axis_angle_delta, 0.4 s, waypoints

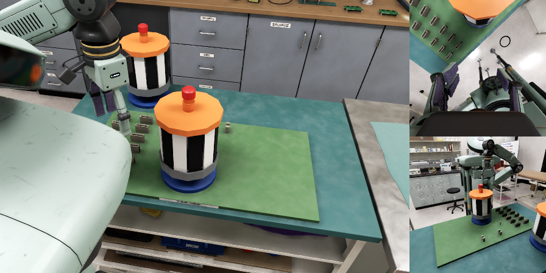R 406 -28 286, 0 0 -100, -59 -81 0, 80. Base. Camera -50 -342 693, 73 19 -65, 28 -96 3

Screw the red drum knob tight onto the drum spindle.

done
